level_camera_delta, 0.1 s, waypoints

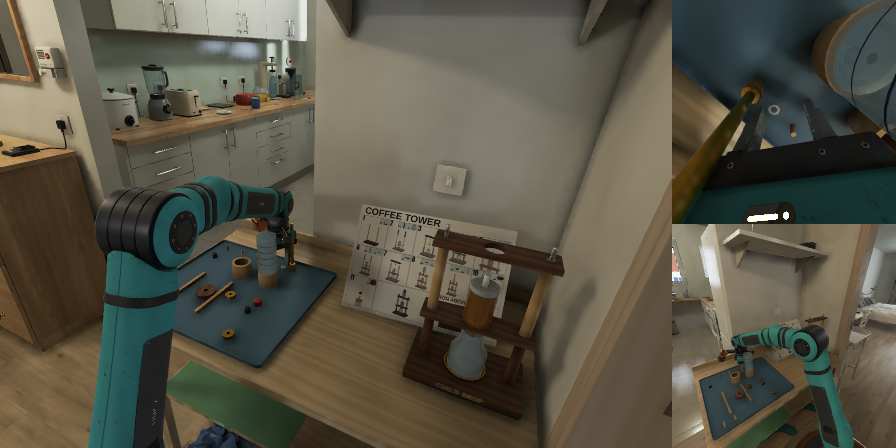R -162 660 1015, 0 100 0, -77 0 -64, 53. Base. Camera 676, 2 44 90, 100 -4 0

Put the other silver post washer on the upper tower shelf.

R500500500500499499497 B500500500
